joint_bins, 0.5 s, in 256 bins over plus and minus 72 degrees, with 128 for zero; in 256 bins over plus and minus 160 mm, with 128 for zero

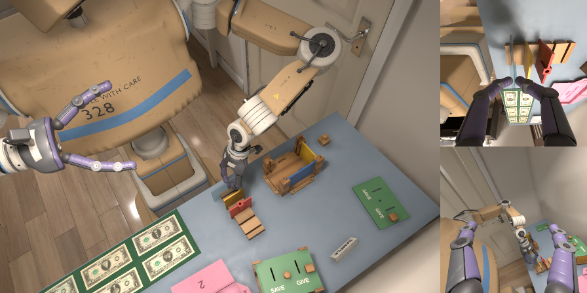R joints 73 48 -34 143 -45 4 -132, 280 -31 1349, 15 98 -14, 89 -20 -41, 126, tips 0 -74 146, 0 74 147. L joints 76 38 -104 120 -56 -18 -14, 283 147 899, 1 -32 -95, 100 3 0, 3, tips 0 11 145, 0 -9 146. Torso joints 595. Base. Camera 656 15 1770, -49 17 -86, 50 86 -11

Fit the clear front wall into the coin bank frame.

128 128 128 128 128 128 128 255 128 128 128 128 128 128 150 144 140 147 112 152 141 0 128 128 128 128 128 128 128 128 128 128
